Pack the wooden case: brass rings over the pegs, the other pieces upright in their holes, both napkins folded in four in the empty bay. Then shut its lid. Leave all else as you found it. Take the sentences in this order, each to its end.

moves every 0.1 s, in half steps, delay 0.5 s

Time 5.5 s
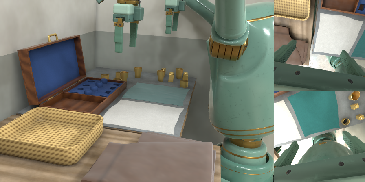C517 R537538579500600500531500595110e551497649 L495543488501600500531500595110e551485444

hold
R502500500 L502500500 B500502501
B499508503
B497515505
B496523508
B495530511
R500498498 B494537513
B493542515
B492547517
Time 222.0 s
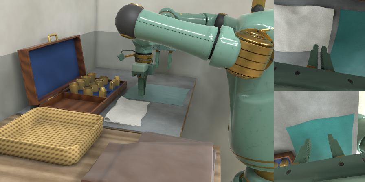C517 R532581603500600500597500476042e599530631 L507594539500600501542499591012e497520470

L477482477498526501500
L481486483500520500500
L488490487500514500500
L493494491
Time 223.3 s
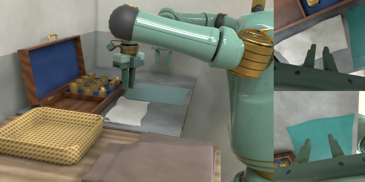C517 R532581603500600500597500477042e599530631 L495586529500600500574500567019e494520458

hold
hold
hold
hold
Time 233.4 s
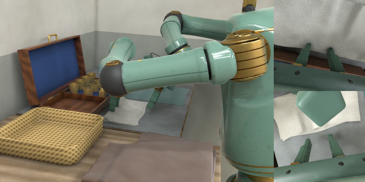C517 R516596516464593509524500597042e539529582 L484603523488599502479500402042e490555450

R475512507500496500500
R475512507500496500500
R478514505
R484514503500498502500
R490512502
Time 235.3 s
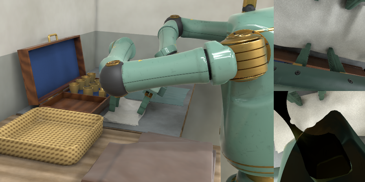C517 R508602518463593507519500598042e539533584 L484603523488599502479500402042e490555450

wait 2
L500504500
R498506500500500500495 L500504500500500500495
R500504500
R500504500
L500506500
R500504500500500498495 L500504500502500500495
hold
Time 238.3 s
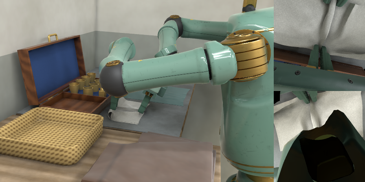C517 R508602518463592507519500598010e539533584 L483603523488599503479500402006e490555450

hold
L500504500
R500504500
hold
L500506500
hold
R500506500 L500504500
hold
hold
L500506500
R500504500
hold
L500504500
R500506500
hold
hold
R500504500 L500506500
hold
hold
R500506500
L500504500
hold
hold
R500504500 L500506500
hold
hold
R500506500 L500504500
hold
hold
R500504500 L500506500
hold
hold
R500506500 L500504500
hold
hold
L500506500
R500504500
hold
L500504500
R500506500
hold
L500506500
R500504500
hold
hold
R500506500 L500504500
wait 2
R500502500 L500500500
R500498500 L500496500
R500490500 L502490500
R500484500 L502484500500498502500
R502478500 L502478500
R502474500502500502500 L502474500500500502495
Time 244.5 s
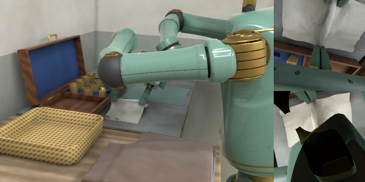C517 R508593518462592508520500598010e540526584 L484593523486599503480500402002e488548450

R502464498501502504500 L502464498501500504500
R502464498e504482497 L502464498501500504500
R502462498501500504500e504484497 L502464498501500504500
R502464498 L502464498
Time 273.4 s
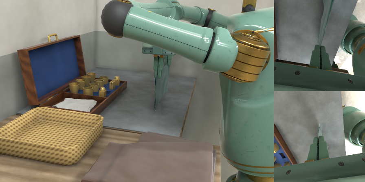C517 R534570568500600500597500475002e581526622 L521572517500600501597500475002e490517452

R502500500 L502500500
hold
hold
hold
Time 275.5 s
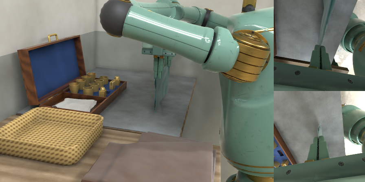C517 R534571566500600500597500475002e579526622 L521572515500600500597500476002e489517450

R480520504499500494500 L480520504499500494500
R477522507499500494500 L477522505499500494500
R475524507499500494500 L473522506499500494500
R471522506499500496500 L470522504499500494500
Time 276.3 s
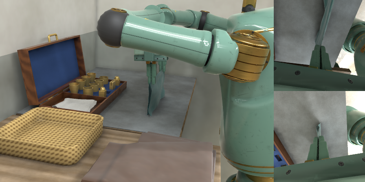C517 R528577567508600497597491476002e574529620 L515578517508600499597492475002e488525449

R473522506501500496500 L473522506499500496500
R473522508499500496500 L475522505497500496500
R473522508 L475524505
R475522507499500496500 L473524506500500498500
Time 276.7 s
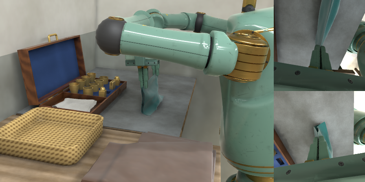C517 R521582569512599496596488476002e570531617 L509582518512599498596488475002e487530449

R475522507 L472522504499500496500
R473522506499500496500 L472522504499500496500
R473522508 L475522505499500496500
R473522508499500496500 L475522505499500496500
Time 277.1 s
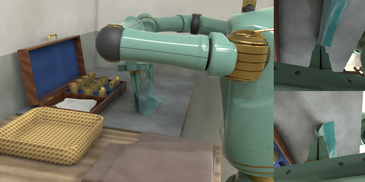C517 R516587570515599496596484476002e565532615 L503587520515599496596484476002e487534450

R475522507499500496500 L475522505499500496500
R473522508501500496500 L473522506499500496500
R473522508501500496500 L473522506499500494500
R475520507499500496500 L475522505
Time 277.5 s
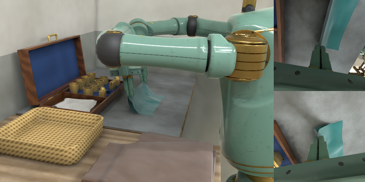C517 R510592571518598495595481476002e561534612 L497592521518598496595482476002e487538451

R477518507499500496500 L477520505497500496500
R480516504499500496500 L480516502497500496500
R486512503 L486512501
R491508504 L490508502
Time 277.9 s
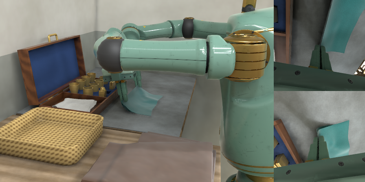C517 R504596573522597494595478477002e556536607 L492597523522598495594478476002e488542454

L494502501500500500500
hold
R500500500
hold
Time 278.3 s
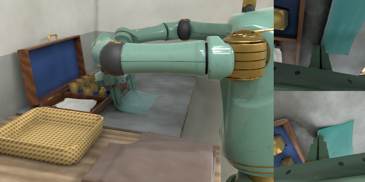C517 R499600574525597493594474477002e553538603 L487601524525597494594474476002e489544457

hold
R500498500500500498510 L500498498500500500510
R498498500500500498514 L498498498500500500514
R496498501 L496498501
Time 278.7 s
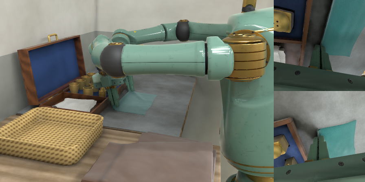C517 R498601574525597493594475477002e552538603 L486602524525597494594474476002e489545457

R494498501 L496498503
hold
L500498500
hold
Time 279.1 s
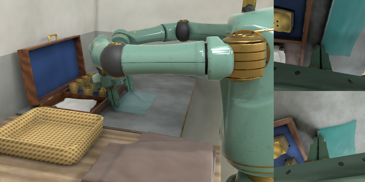C517 R498601574525596493594474477016e552538602 L485602524525597494594474476015e489545457

hold
hold
R502488500500500500503 L500488500500500500503
R502476500500498502506 L500478500500500500505
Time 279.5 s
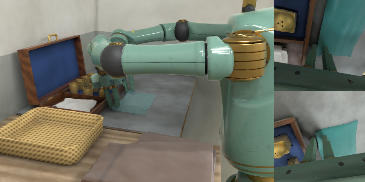C517 R497601575526596493594473477016e551538602 L484602524525597494594474476016e489545458

R504466499501496506500 L500466500501502504500
R506464501502496510503 L502462502504504509504
R513464501504492518500 L501462504506510517500
R517466503505488523500 L501466506507514525500
R518470500503486524500 L502470508507514525500
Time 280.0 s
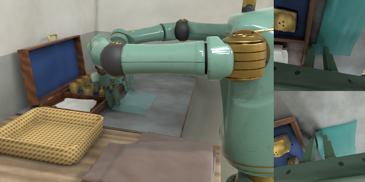C517 R497599575525597493594474477022e551537602 L484600524525597494594474476021e489543458

R514474499503488522503 L503474505506512521503
R512480499503490516500 L500480502506508517500
R508486500502494512500 L500486502504506511500
R506492499
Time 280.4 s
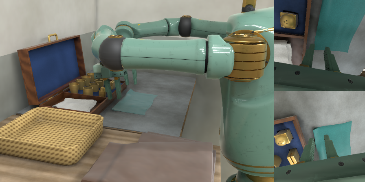C517 R499592575514599497597486482025e557533608 L484593525514599496594486469025e488539456

L502496502500502502500
R500498500500498500500
hold
hold
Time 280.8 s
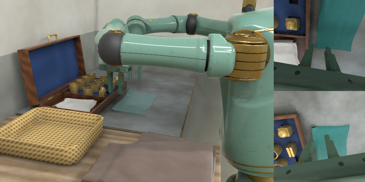C517 R501588575501600500599499489028e563531613 L485588526501600500593499463028e488536454

R507500496502494500500 L502500502500506500500
R515500493504488501503 L503500505500512500503
R522500489507480503500 L504500511500522500500
R528498488507472503500 L505498515500528500500e505516513
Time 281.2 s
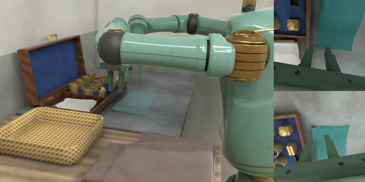C517 R501588575500600500600500490028e563531613 L485588526500600500592500462028e488536454

R532498485509468502500 L508500517500532500500
R533500483509466502500 L508500517500534502500
R535500482511466502500 L508500517502534502500
R534498485511466502503 L508500519502534500503
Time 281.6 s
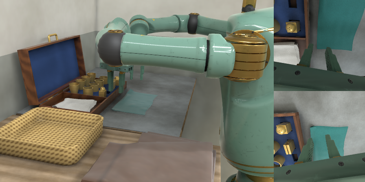C517 R504588574499600503600501498031e564531614 L485588527500600500589500454031e488537455

R533500483511468502500 L508502519500534500500
R531500481509468502500 L508502517500534502503
R528500480509466502500 L508502517500534502500
R526500478509466502503 L508502517500534500500
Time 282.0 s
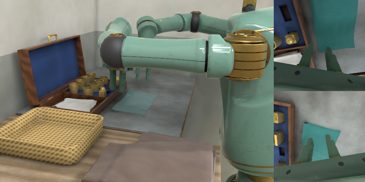C517 R511588571496600509597502522031e566528615 L486588531500600500575500434031e489540459

R523502475509466502500 L510504516500534502500
R519502474507466505500 L509504514501534504500
R517504472505466505500 L507504515501534506500
R516504468506466507500 L507504515501532506503
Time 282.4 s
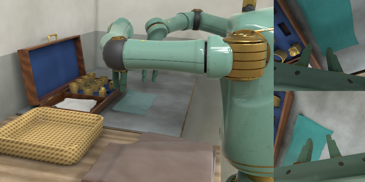C517 R517588567491599515589501545034e567526615 L488589535500600500557500418035e491542463

R511504467504466507500 L507506515499532506500
R509504465504466507503 L509506514499532506504
R509504465503466505500 L509506514499532506500
R509504463506466507500 L509506512501532506504
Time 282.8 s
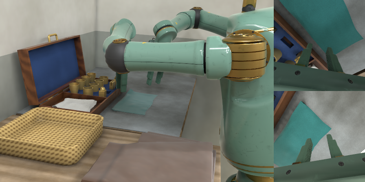C517 R521589562484597517576501565037e566524614 L489590538498600500535501406035e492544467

R507504464504466507500 L507506513501532506500
R505506466504466507500 L507508513499532506500
R506506468503468505500 L506508511499532506500
R504508469503468505503 L508508511501530506500
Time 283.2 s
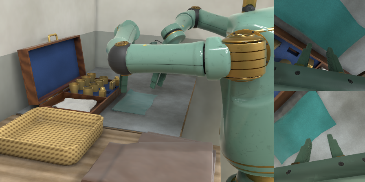C517 R523590555475596515557502582040e564524612 L491591542494600500512501401039e494546470

R499512467503476505500 L509512512501522506500
R495518466503484504500 L509518514501514504500e511524512
R490522471 L506522511
R488522480 L503522505500502500500
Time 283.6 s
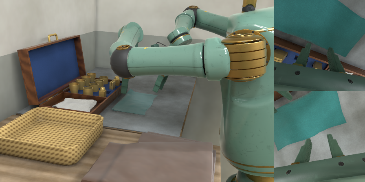C517 R524591548468594511536501593040e560523610 L492593544491600502488501401041e495549472

R490514490 L502514502
hold
hold
hold
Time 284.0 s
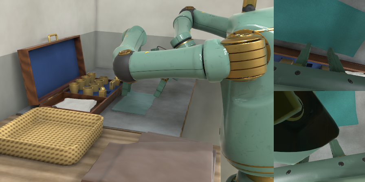C517 R523595542464593509523500597043e555525605 L493596547489599504477501403041e497553474

R498502500 L500502500
R496504501 L500504500
R492506500 L498508498500502500500
R490508500 L498512498
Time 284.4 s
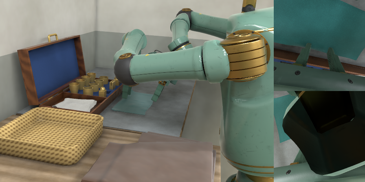C517 R521597540464593509523500597043e554526604 L494598547489599503476501403041e498555474

R488510501 L498514498500502500500
R490508500 L500512498
R492504500 L500506498
R496502499 L500504498
R498502500 L500502500500502500500
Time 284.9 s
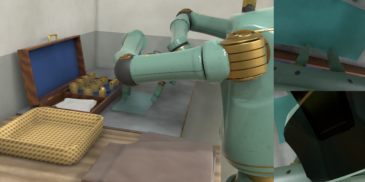C517 R520598540464593509523500597043e553527604 L493600547489599503476501403041e498556474

hold
hold
hold
hold
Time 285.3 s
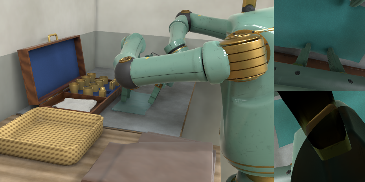C517 R518600541464593509524500597043e553528604 L493602547489599504475501403041e498557473

L502502500
hold
L500502500
L500502500
hold
L500502498
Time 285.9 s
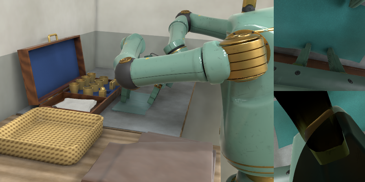C517 R518600541464593509523500597043e553528604 L493602547489599504474501403041e498557473

L500504498
hold
L498502500
L494502501
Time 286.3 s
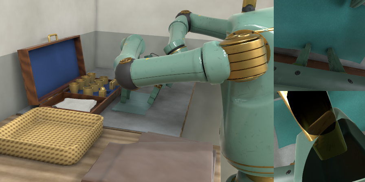C517 R518600541464593509523500597043e553528604 L493603547489599504474501403041e498558473

hold
L494502499
L494502499
L492500502
L492500502
L492502502
L494500499
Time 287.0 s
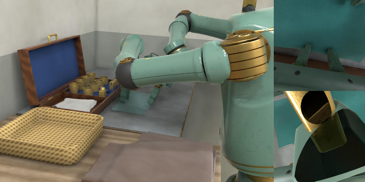C517 R518600541464593509524500597043e553529604 L492603547489599503474500403041e498558474

L496500499
hold
L498502500
hold
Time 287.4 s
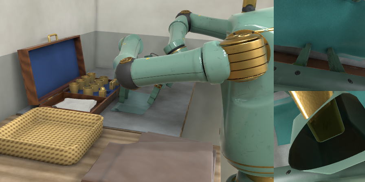C517 R518600541464593509523500597043e553528604 L490603548489599503475500403041e499557474

hold
R498500498
R494502499
R492504500
R490506500500502500500
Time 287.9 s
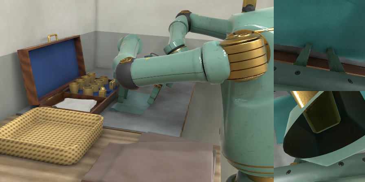C517 R518600541464593509523500597043e553528604 L490603548489599503474500403041e499557474

R490506500
R492506500500502500500
R494504499500502500500
R496502499
hold
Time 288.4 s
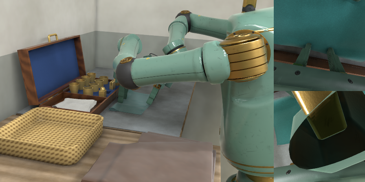C517 R516601541464593509524500597043e552529603 L490603548489599503475500403041e499557474

R498500500
hold
hold
hold
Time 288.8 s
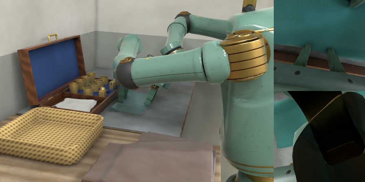C517 R515602540464593509525500597043e552530602 L490603548489599503475500403041e499557474

R500502500
R500504500 L500504500
R500504500
R500504500500500500497
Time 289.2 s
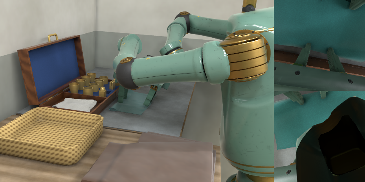C517 R514602541464593509525500597043e552530602 L490603548489599503474500403041e499557474

hold
R498506500
L500506500
R500504500
hold
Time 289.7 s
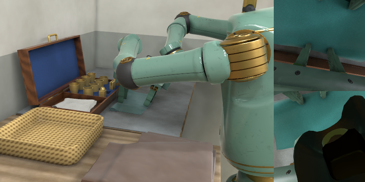C517 R514602541464593509525500597043e552530602 L490603548489599503474500403041e499557474

hold
L500504500
R498506500500500500497 L500504500502500500496
hold
R500504500
L500506500500500500500
R500504500500502500495 L500506500500500500495
L500504500
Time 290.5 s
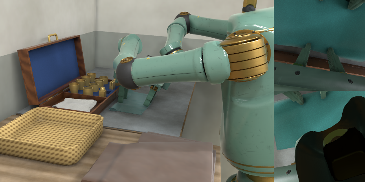C517 R514602541464593509525500597040e552530602 L490603548489599503474500403041e499557474

R500506500500500500495 L500504502502500500495
hold
R500504500500500500495 L500504500500500500495
hold
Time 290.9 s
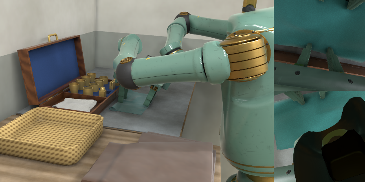C517 R514602540464593509525500597032e552530602 L490603548489599503474500403033e499557474

R500506502500500498495 L500506500502500500495
hold
R500504502500500500495 L500504500500500500495
hold
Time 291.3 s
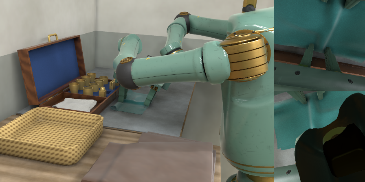C517 R514602540463593510525500597023e551530602 L490603548489599503474500403023e499557474

R500506502500500500496 L500506502500500500496
hold
R500506500500500498496 L500504500502500500497
hold
